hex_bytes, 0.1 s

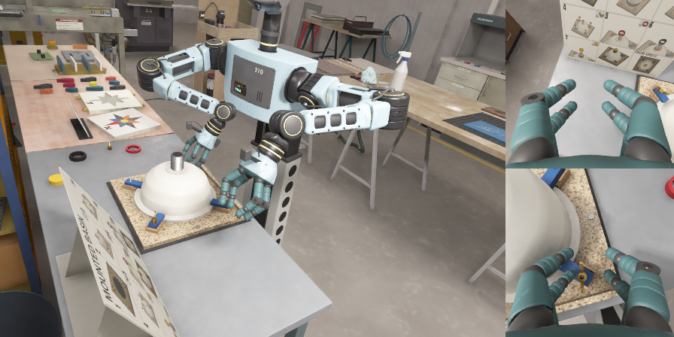R -146 643 1122, -51 85 -17, -31 1 95, 43, tips 19 -30 131, 19 30 131, -19 29 131, -19 -30 131. L 25 481 649, -42 79 -45, -73 0 69, 38, tips 18 27 131, 19 -27 131, -19 -27 131, -19 27 130. Base. Camera 712, 7 50 86, 99 -13 0

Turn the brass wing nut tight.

82887D81E8008008009C6800800800800800800800800800800800800800800800800800800AA2800800800800800800800800800800800800800800800
